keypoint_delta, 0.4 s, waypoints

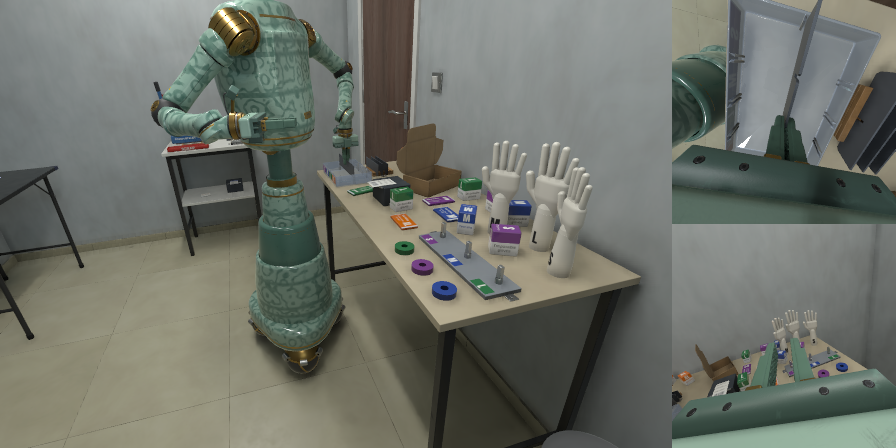R -121 148 935, 100 -1 -1, -1 -1 -100, 20. L 26 448 1629, 0 100 0, 97 0 26, 2. Base. Camera 525, -2 43 90, 100 5 0

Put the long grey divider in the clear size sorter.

L500522501496500498505500501 B500500500
